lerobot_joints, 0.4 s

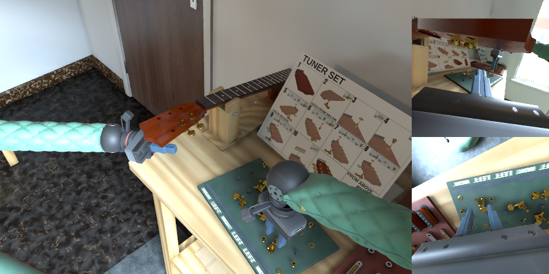R joints 122 54 -122 131 -80 74 102, 573 -218 896, 0 0 -100, 51 86 0, 31. L joints 76 63 -93 115 21 39 -123, 675 127 936, 6 -98 19, -100 -6 0, 0. Torso joints 518. Base. Camera 73 -295 1719, 62 33 -71, 46 -89 -1
{"right_j1.pos": 122.2, "right_j2.pos": 53.9, "right_j3.pos": -122.3, "right_j4.pos": 131.2, "right_j5.pos": -79.5, "right_j6.pos": 73.9, "right_j7.pos": 101.5, "right_grip.pos": 29, "left_j1.pos": 76.2, "left_j2.pos": 62.7, "left_j3.pos": -92.9, "left_j4.pos": 115.5, "left_j5.pos": 20.5, "left_j6.pos": 39.1, "left_j7.pos": -123.4, "left_grip.pos": 0, "t1.pos": 517.8, "forward.pos": 0.0, "left.pos": 0.0, "turn_left.pos": 0.0}

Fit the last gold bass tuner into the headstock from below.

{"right_j1.pos": 120.2, "right_j2.pos": 54.7, "right_j3.pos": -118.8, "right_j4.pos": 129.7, "right_j5.pos": -79.0, "right_j6.pos": 76.7, "right_j7.pos": 51.6, "right_grip.pos": 29, "left_j1.pos": 76.2, "left_j2.pos": 62.7, "left_j3.pos": -92.9, "left_j4.pos": 115.5, "left_j5.pos": 20.5, "left_j6.pos": 39.1, "left_j7.pos": -123.4, "left_grip.pos": 0, "t1.pos": 517.6, "forward.pos": 0.0, "left.pos": 0.1, "turn_left.pos": 0.0}
